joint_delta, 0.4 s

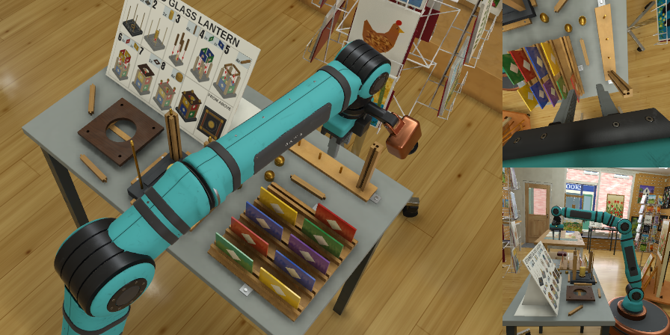R joints 11 13 75 0 93 80, 770 -133 226, -1 0 -100, 100 -1 -1, 37. Camera 78 -397 1172, 46 32 -83, 62 -78 4

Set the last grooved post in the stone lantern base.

R526600379503516474500
